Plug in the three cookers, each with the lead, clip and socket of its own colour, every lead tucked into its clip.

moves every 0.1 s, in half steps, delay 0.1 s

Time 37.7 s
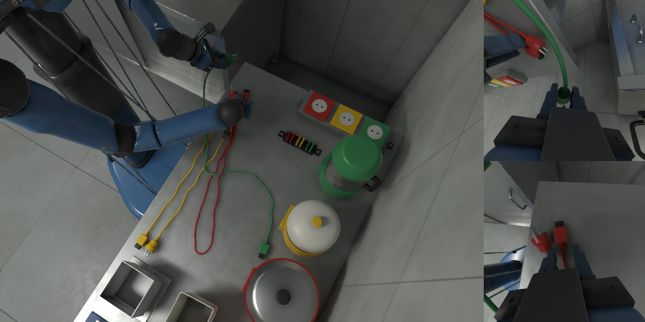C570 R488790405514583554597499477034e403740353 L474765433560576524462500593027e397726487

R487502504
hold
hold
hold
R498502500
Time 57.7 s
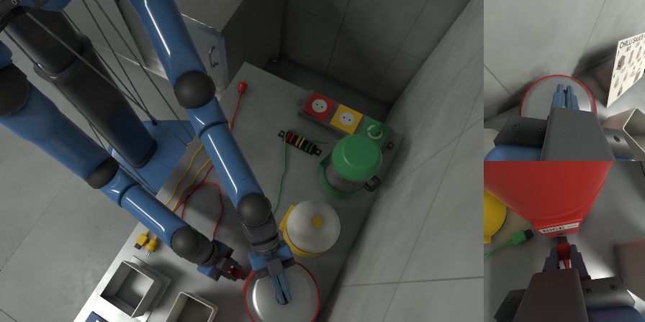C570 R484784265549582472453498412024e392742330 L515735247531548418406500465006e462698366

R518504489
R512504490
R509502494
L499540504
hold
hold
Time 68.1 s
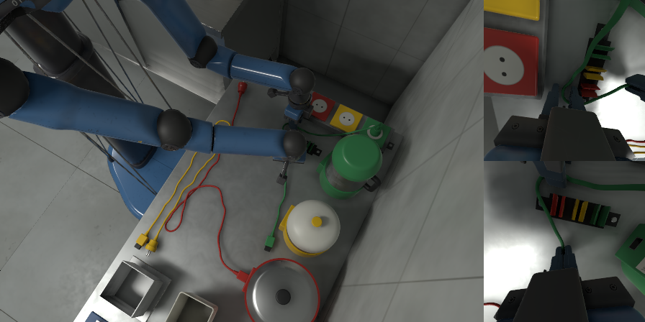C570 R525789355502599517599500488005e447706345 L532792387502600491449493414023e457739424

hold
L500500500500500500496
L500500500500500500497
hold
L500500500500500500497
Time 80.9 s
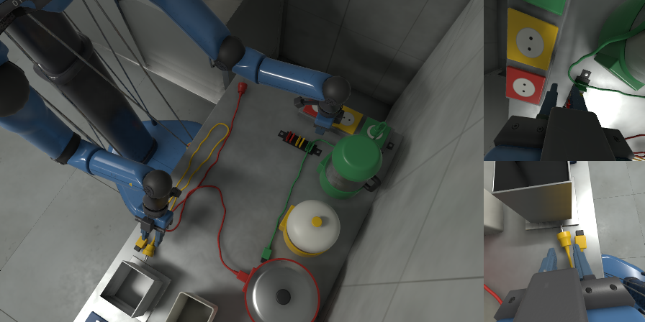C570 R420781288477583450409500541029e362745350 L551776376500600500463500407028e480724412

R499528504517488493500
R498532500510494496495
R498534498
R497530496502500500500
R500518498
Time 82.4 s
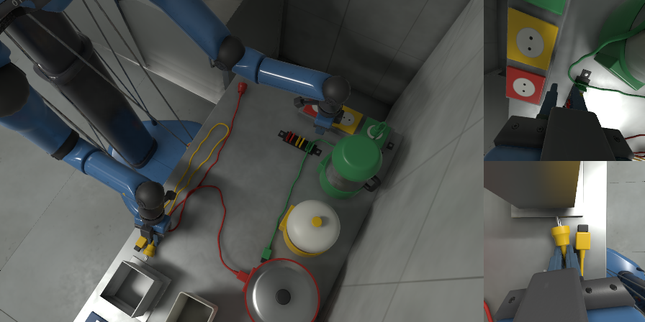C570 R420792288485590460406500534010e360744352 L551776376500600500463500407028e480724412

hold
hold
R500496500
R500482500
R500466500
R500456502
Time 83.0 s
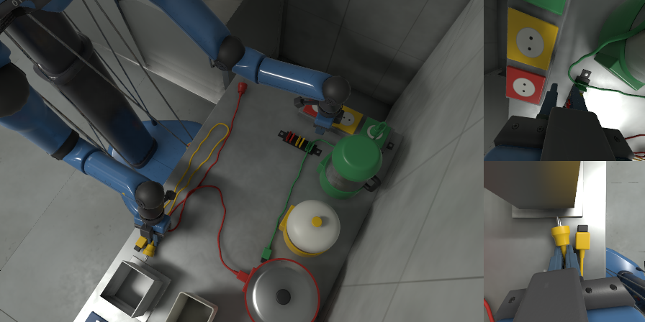C570 R420790288485590460406500534010e360744352 L551776376500600500463500407028e480724412

R500452502
R500456502
R500466500
R500480500
hold
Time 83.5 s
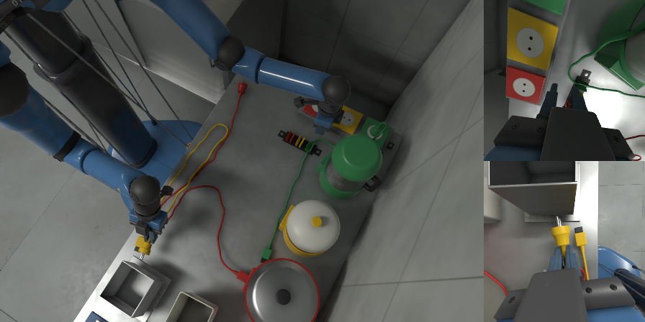C570 R420778289486590460406500534010e361745351 L551776376500600500463500407028e480724412

hold
hold
R510494496498490500500
R523488490498478500500
R538480483500464500500
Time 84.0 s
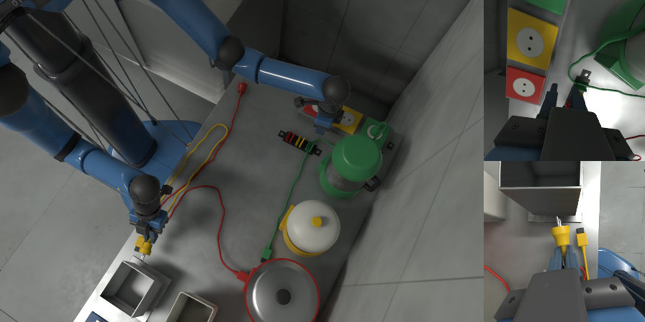C570 R421777288488590458404500528010e362745351 L551776376500600500463500407028e480724412

R549476479502452500500
R559472480500444500500
R566470484500438500500
R568474496500436500500
R568480508500436498500
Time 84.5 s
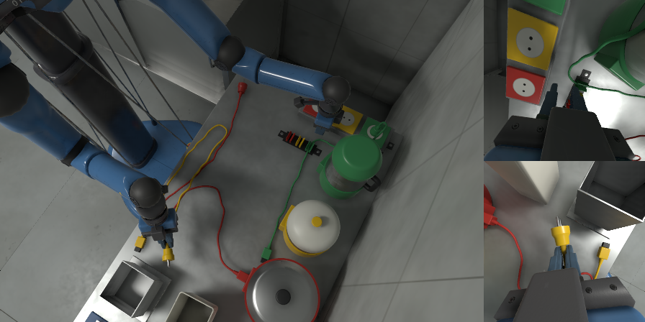C570 R437770284509590458402500479010e367745348 L551776376500600500463500407028e480724412

R569484521500436498500
R568486527500436500500
R568490531500434500500
R569492535500434500500
R571498547500436500500
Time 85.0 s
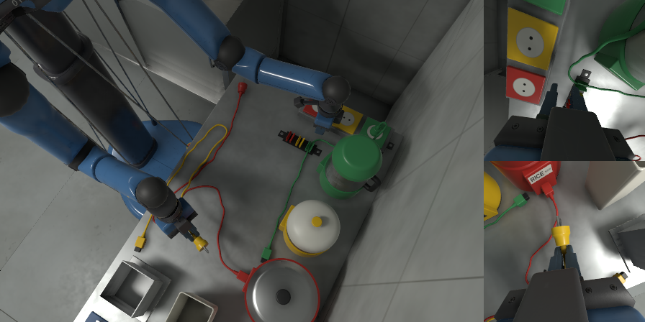C570 R458767291533590473437500422010e375746344 L551776376500600500463500407028e480724412

R574504554500436500500
R576510562500434500500
R577514568502434500500
R578522574502436500500
R578532576500438498500
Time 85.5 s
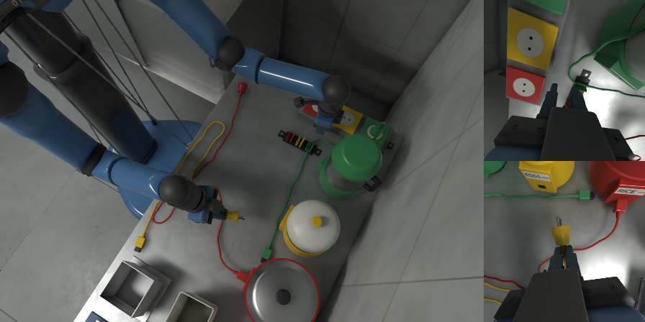C570 R479770309543590497494500400010e385745340 L551776376500600500463500407028e480724412

R572542575500442498500
R565548572500448500500
R553548558500458500500
R540544544502468500500
R525542526502480500500
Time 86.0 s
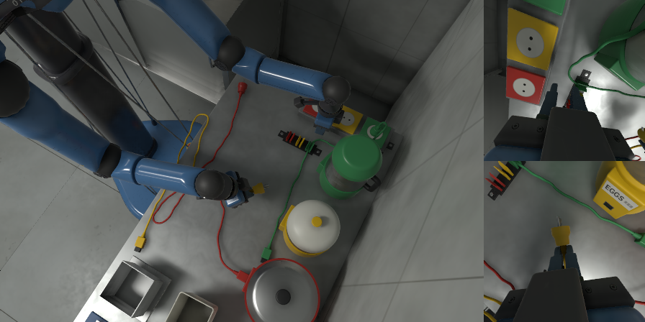C570 R494781325540590515536500407010e394743339 L551776376500600500463500407028e480724412

R513538514500488500500
R506536509500492500500
R503534506
R500520502500498500500
R500506500
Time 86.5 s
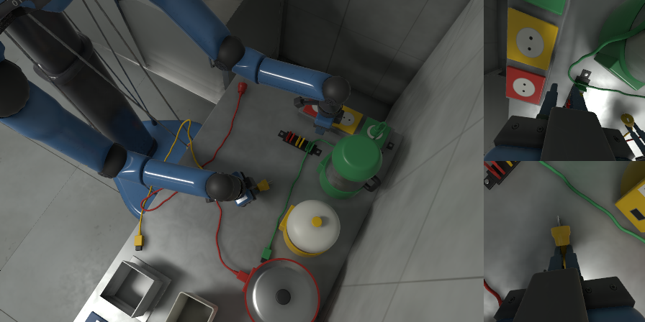C570 R497792329538590519545500410010e398742338 L551776376500600500463500407028e480724412

hold
hold
hold
hold
hold
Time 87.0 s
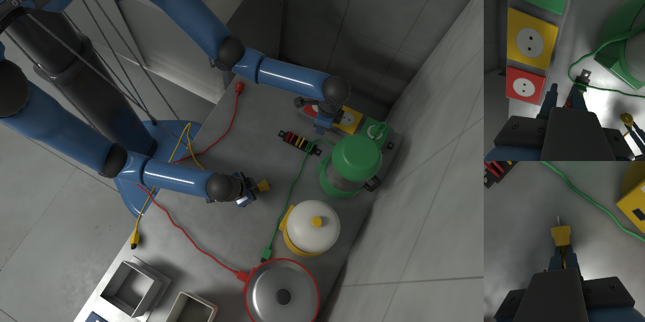C570 R497792329538590519545500411010e398742338 L551776376500600500463500407028e480724412

hold
hold
hold
hold
hold
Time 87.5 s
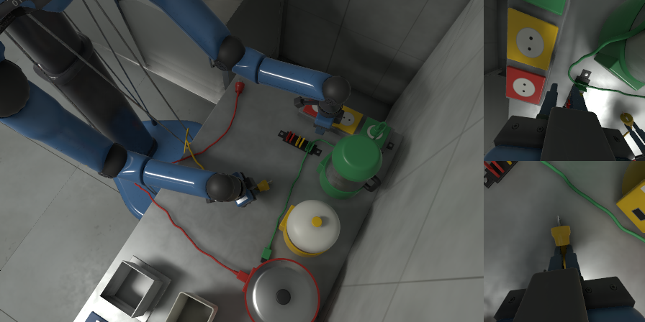C570 R497792329538590519545500410010e398742338 L551776376500600500463500407028e480724412

hold
hold
hold
hold
hold
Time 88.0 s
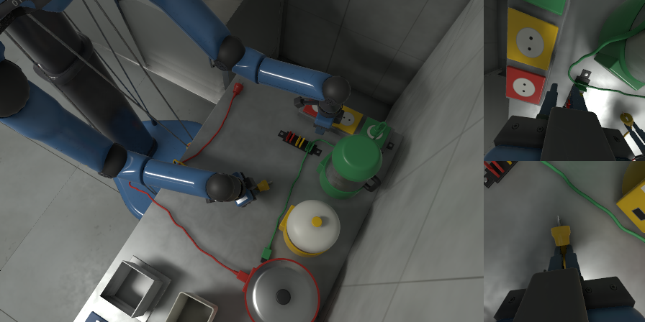C570 R497792329538590519545500410010e398742338 L551776376500600500463500407028e480724412

hold
hold
hold
hold
hold
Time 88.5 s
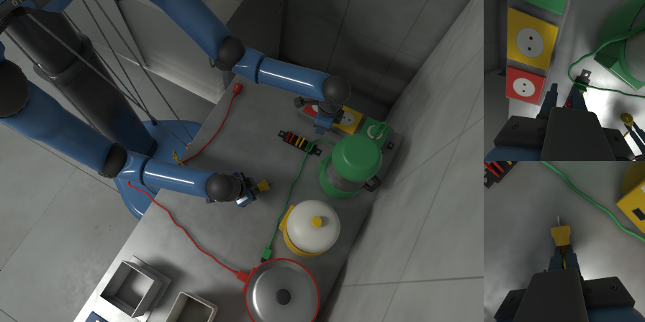C570 R497792329538590519545500410010e398742338 L551776376500600500463500407028e480724412

hold
hold
hold
hold
hold
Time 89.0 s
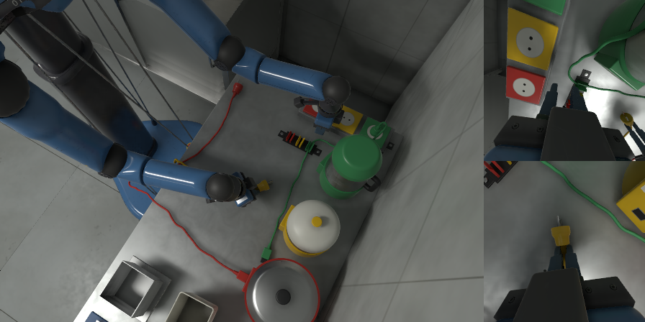C570 R497792329538590519545500410010e398742338 L551776376500600500463500407028e480724412

hold
hold
hold
hold
hold
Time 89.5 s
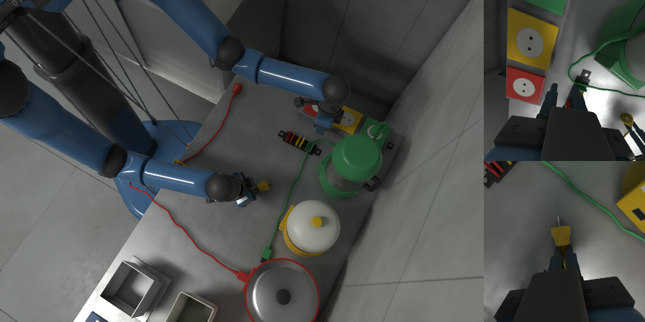C570 R497792329538590519545500410010e398742338 L551776376500600500463500407028e480724412

hold
hold
hold
hold
hold
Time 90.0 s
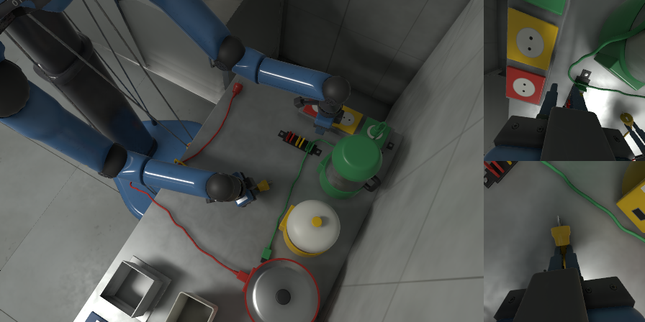C570 R497792329538590519545500410010e398742338 L551776376500600500463500407028e480724412

hold
hold
hold
hold
hold
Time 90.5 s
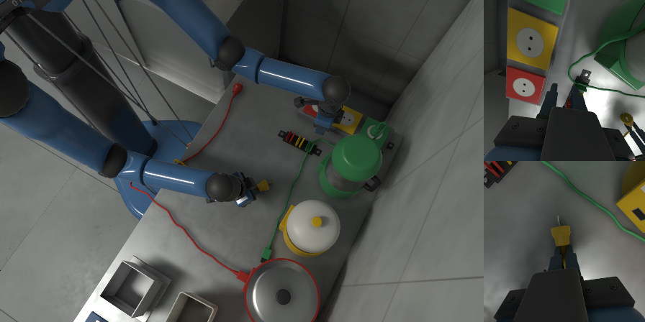C570 R497792329538590519545500410010e398742338 L551776376500600500463500407028e480724412

hold
hold
hold
hold
hold
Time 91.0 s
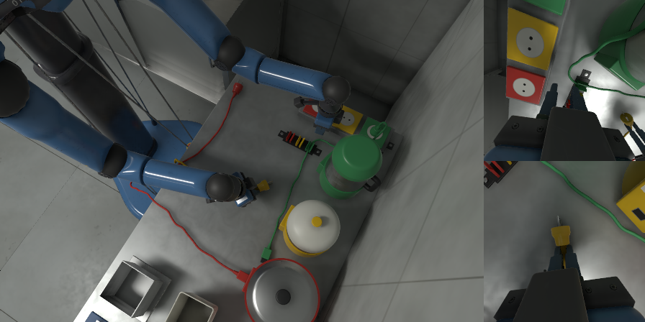C570 R497792329538590519545500410010e398742338 L551776376500600500463500407028e480724412

hold
hold
hold
hold
hold
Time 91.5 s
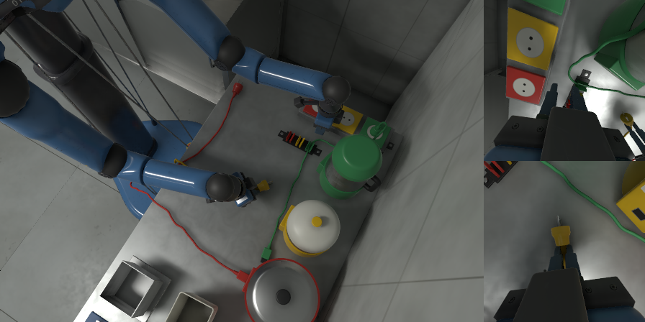C570 R497792329538590519545500410010e398742338 L551776376500600500463500407028e480724412

R500498500500500500506
hold
hold
hold
hold
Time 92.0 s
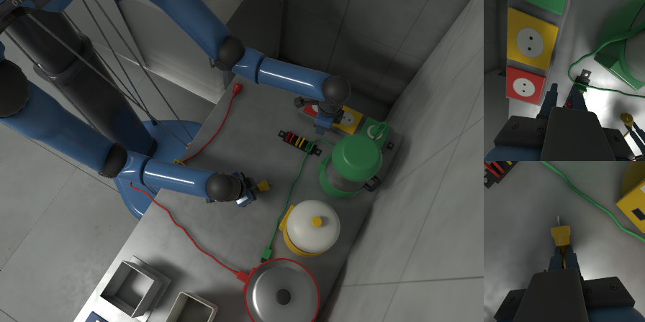C570 R497791329538590519544500410010e398742338 L551776376500600500463500407028e480724412

hold
hold
hold
R496500501500502500500
R492500499500512500500
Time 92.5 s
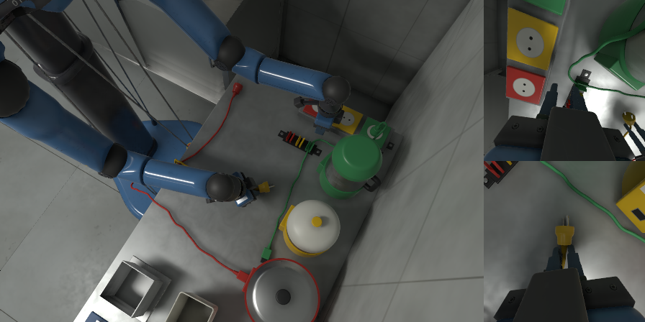C570 R497791329538590519544500410016e398742338 L551776376500600500463500407028e480724412

R483500497498522502500
R475500494499536504500
R469500495499546506500
R462500494499552506500
R457500495499554506500
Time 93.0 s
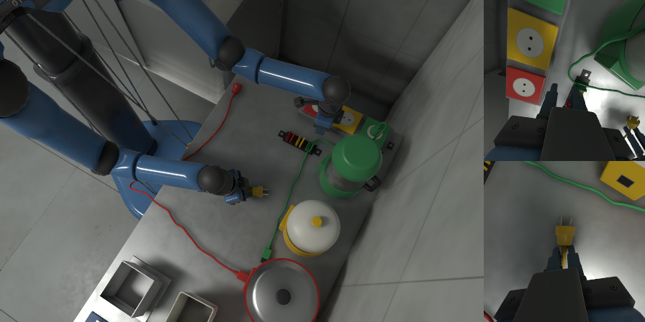C570 R490792327539592504510500400016e389744341 L551776376500600500463500407028e480724412

R454502502499554506500
R453500508501552508500
R450500515505546507500
R445500520509536505500
R441500524512528500500
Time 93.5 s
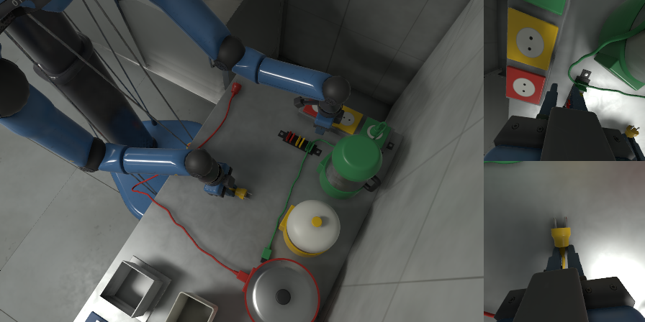C570 R478792329532594491468502405016e381745344 L551776376500600500463500407028e480724412

R440498527516522497500
R442498528521516492500
R444498530524514488500
R445496534526518483500
R448496538527518481500
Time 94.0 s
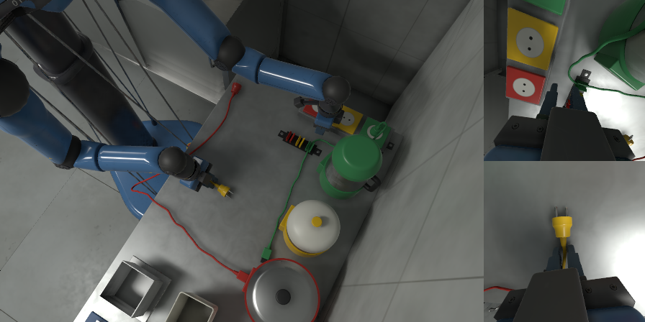C570 R462791337538593502452521415016e363745346 L551776376500600500463500407028e480724412

R450498537527512479500
R453498535527502481500
R462498529522496484500
R475498521514494489497
R488500512507496495500
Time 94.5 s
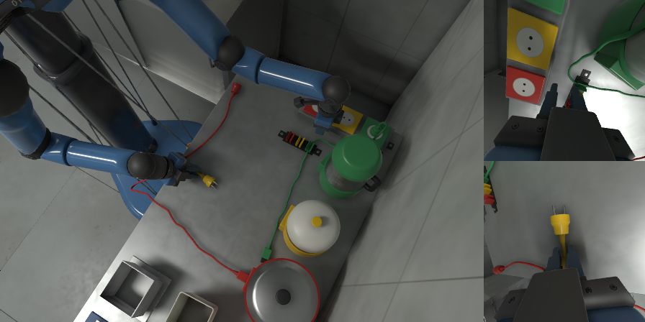C570 R450790345553582520453548426016e342740352 L551776376500600500463500407028e480724412

hold
hold
R500500500500498500497
hold
R500500500500500500497
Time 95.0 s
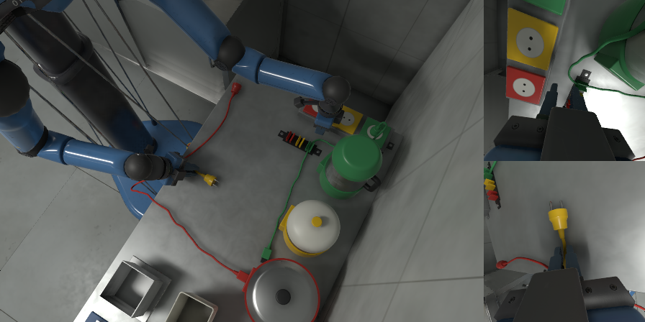C570 R449790346554581522455550426010e340739353 L551776376500600500463500407028e480724412

hold
R500500498500500500497
hold
R500500500
R500500500500500500507
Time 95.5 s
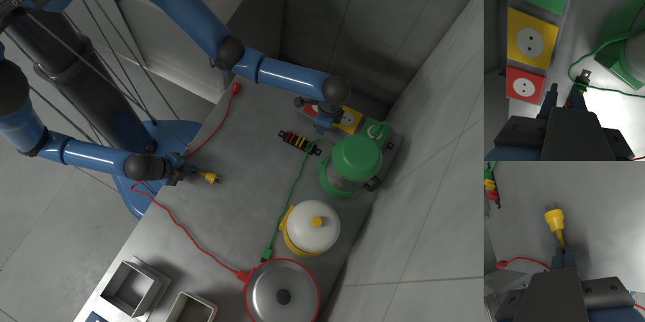C570 R449790346554581522455550426005e340739354 L551776376500600500463500407028e480724412

hold
hold
hold
hold
L500494500501508496500
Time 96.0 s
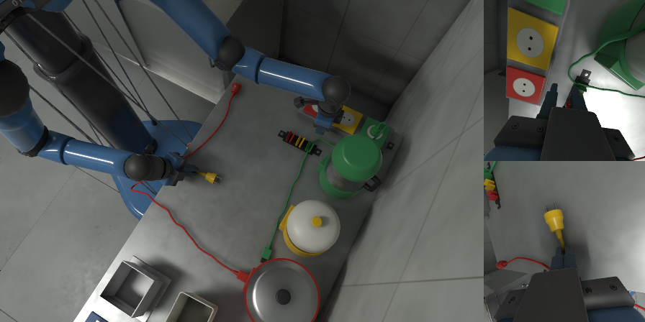C570 R449790346554581522455550426005e340739354 L551776376500600500463500407028e480724412

L498490500503518491503
L496484499505530485500
L493480497507538481500
L489476496508546476500
R502496500 L485474495510550474500
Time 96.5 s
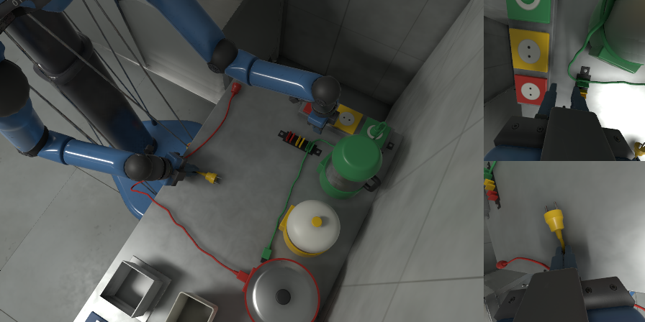C570 R449790346554581522455550426005e340739354 L550772376513599503442510419031e475727412

R508480497 L480474491512552474500
R519462493502498500500 L476476488512552474504
R535450492508494497500 L469476487512552474500
R552444495513490492500 L467476487510552474500
R565442499518488487500 L463478486510552476500
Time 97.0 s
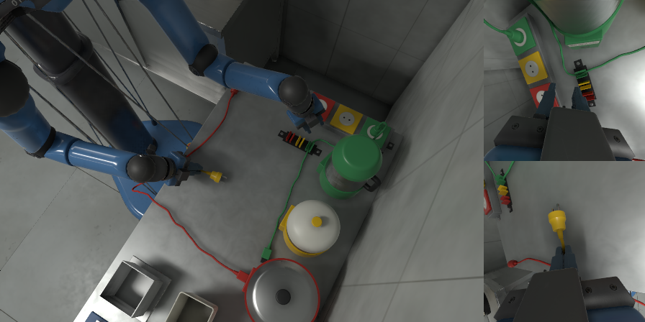C570 R455782345555579527458554427005e345741353 L543765373539592500416535459035e460736415

R571440502524484484500 L460480483512552474503
R573438501526482483500 L456480481514552473500
R575436501526482483500 L452478480512552474500
R573438501528482485500 L450478478512552474500
R569440502526484485500 L448480479514552473504
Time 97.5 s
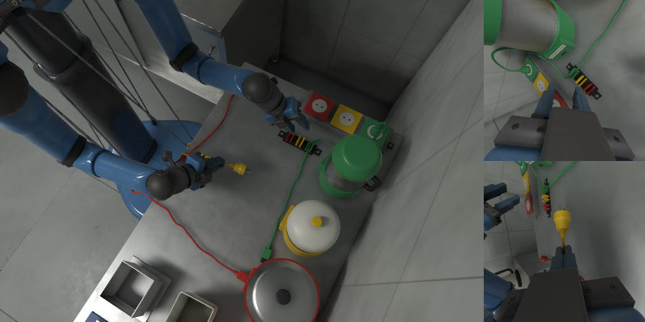C570 R476764346558560555480576438005e371746346 L530758367558580484421560511038e441744425

R559448500520486486500 L445482477514552473500
R550454497516492487500 L443482475512550474500
R541460493510500488500 L443482475512550474500
L445484473513550471500
L445486473513550471500
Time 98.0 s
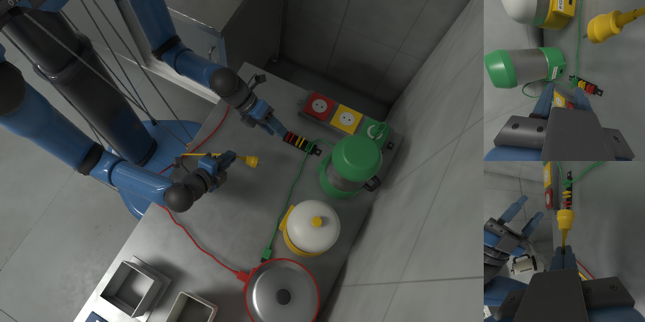C570 R481758348553551568490583445005e381745341 L514752362565568465451572548042e430746435

L445488473514550473500
R536474486 L442488471513550471500
L440488472511550472500
L445490475512544474500
L456494479510538476500
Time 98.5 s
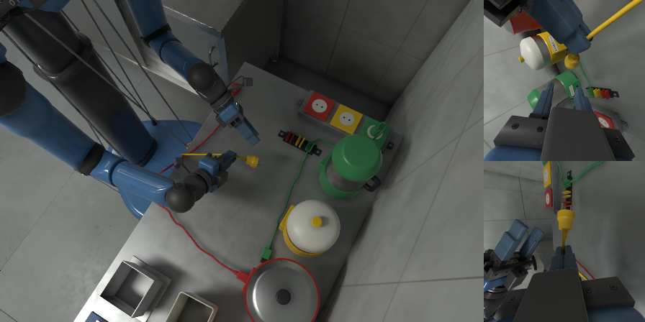C570 R482758348552551568490583445005e381745341 L495747354560555442504571571042e419745449

L469496485507528483500
L484500491504518489500
L495502493501510496500
hold
hold
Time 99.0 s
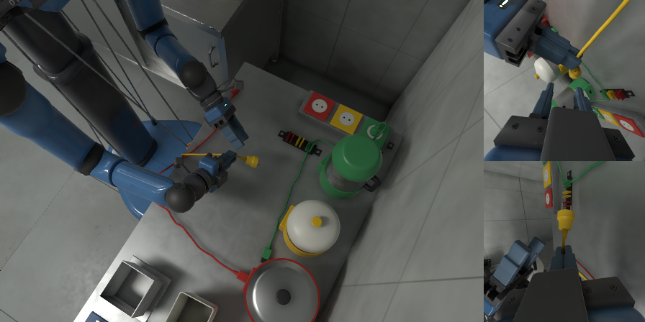C570 R482758348552551568489583445005e381745341 L489746351555552435522567571042e417744453

L508504499500500502500
hold
hold
hold
R527480489503508491500 L506508497505502507500
R515488493501504494500 L505516495511502516500
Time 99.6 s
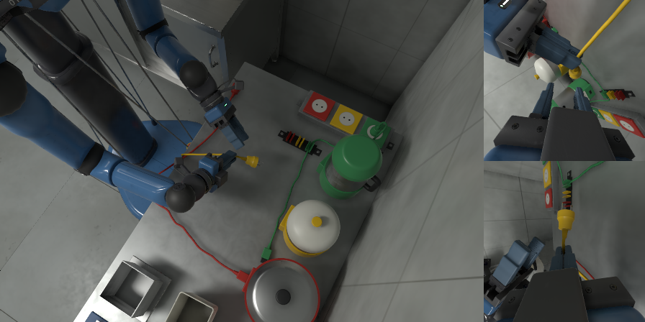C570 R482758348552551568490583445005e381745341 L489746351555553435521566572042e417744452

R507496495500502498500 L505522493519504525500
R500502498500502500500 L503524491524506530500
R502500498 L501524492524506532500
L499522494524504530500
L497516496518504523500
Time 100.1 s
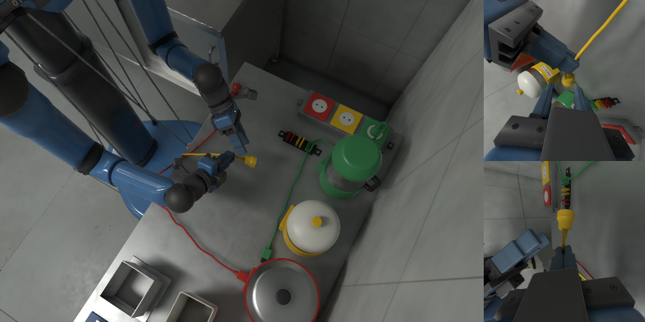C570 R480760348551552568490583445005e380745342 L490752349536575445509556582042e426746440

L498512498513502518500
hold
R502500500500500502500
hold
hold
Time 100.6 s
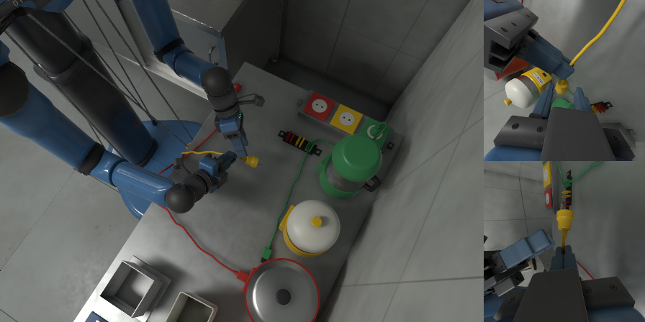C570 R481759347552551568490583445005e380745341 L490754349527583451504550586042e431745433

hold
R498500500
R498500500
R498500500 L500498500
hold
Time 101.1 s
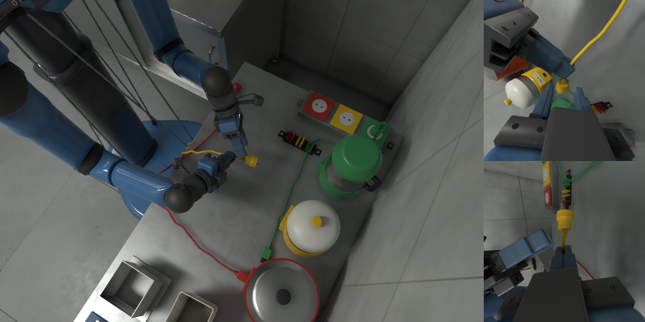C570 R481759348552551568490583445005e380745342 L489754349527583450504550586042e431745433

hold
hold
hold
hold
hold
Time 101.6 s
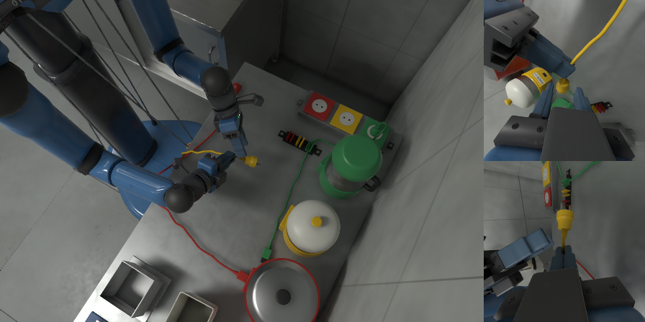C570 R481759348552552568490583445005e380745342 L489754349527583450505550586042e431745433

hold
hold
hold
hold
L503510491504500499500
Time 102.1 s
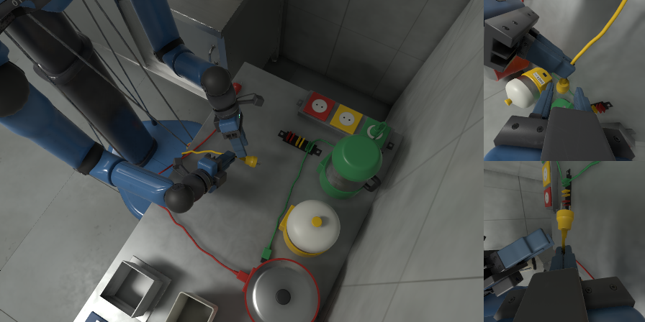C570 R481759348552552568490583445005e380745342 L489754349527583450505550586042e431745433

L505522483506500499500
L509528480506500497500
L509526482504498497500
L508524486
L506520489
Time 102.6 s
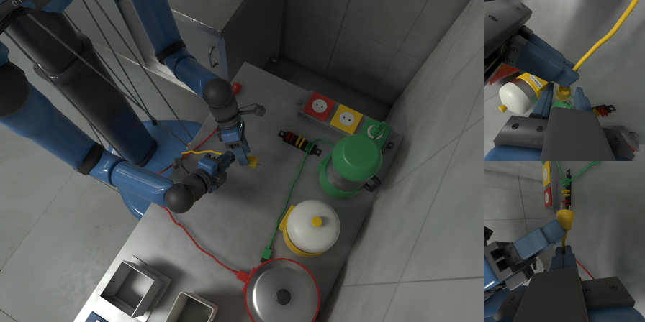C570 R481759348552552568490583445005e380745342 L491760345528584454504547588042e432745430

L503512493
hold
hold
L500500502500500500468
hold
hold
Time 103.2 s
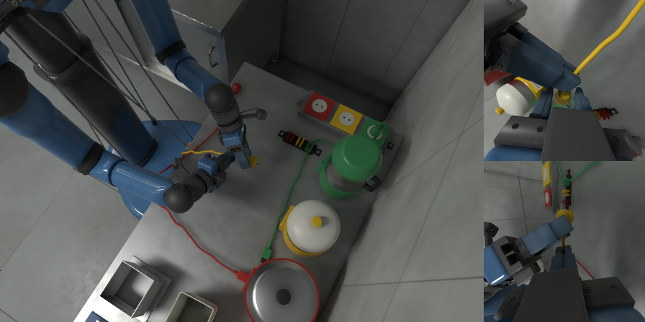C570 R481759348552552568490583445005e380745342 L492763344528584454504547588039e432745430

hold
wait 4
R500500500500500500513
hold
hold
hold
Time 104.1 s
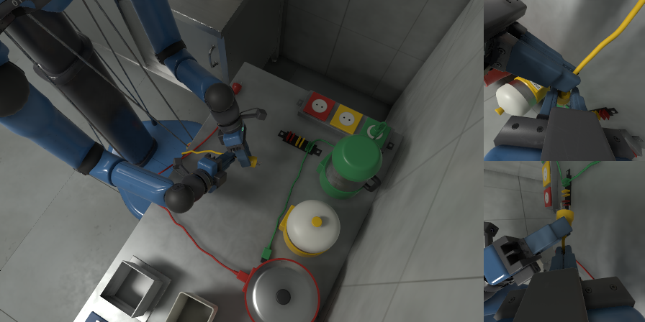C570 R481759348552552568490583445008e380745342 L492763344528584454504547588027e432745430

hold
hold
hold
hold
R492492491500500500503
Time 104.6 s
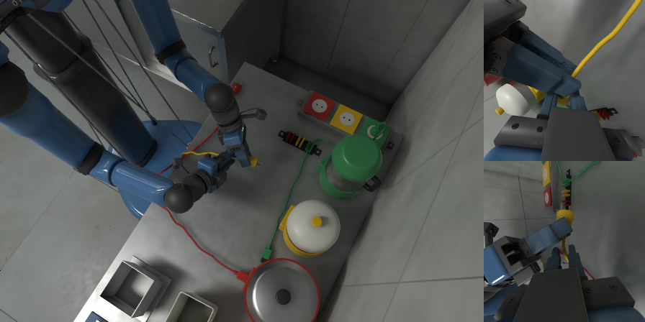C570 R481759348552552568490583445018e380745342 L492763344528584454504547588027e432745430

R479480475
R465470463498500498507
R453466462493498497500
R441472476483496493500 L502486500503500495500
R430484496470494489500 L510466498506500489500
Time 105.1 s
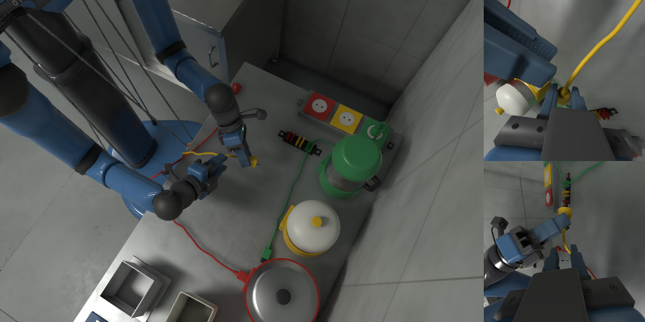C570 R474753341552552567491582443025e378745342 L492763344528584454504547588027e432745430

R425496515463492488500 L518442497511498480500
R427504525461492486500 L526422498514498473500
R437514535463492488504 L530412497515496471500
R453524545470492489500 L530410495517496469500
R466532553474494492507 L530410495517496469500
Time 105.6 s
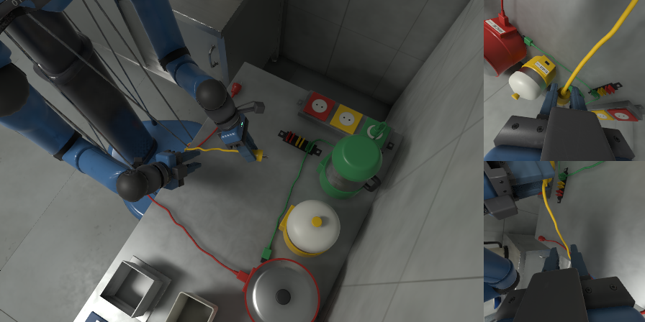C570 R454754346556566550505557418025e354743355 L498744343548581465512534593027e438743418

R473538555479496494500 L533410494517496471500
R474536551481496493509 L537410494520494472500
R477532545483496493500 L539412491522490472500
R485520531489496494500 L543412489522488472500
R494508513496498499500 L545414488522488474500
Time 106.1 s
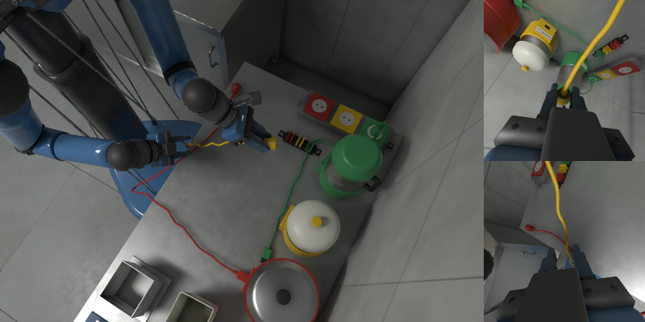C570 R447763359559571539512540409034e335737353 L508719341570569483512512599027e444735400

L551416487524486476500
R500500502 L554418486525484477500
R500500502 L554418486525482477500
L552418485526482477500
L552416483526482477500
